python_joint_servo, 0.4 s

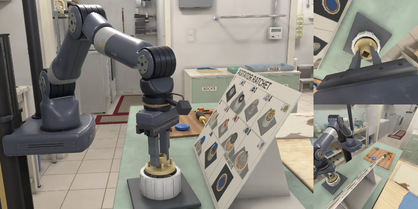R joints 56 59 42 0 78 -19, 413 -513 974, 1 0 -100, -60 -80 -1, 31. Torso joints 528. Base. Camera 377 -1206 1269, 5 97 -23, 100 -6 -3
arm.servo_j([0.971, 1.037, 0.734, 0.007, 1.368, -0.335])
arm.gripper.move(0.031)
torso.move(0.528)
base.move(0.000, 0.000, 0.000)

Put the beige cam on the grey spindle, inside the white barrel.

arm.servo_j([0.971, 1.047, 0.747, 0.007, 1.344, -0.335])
arm.gripper.move(0.020)
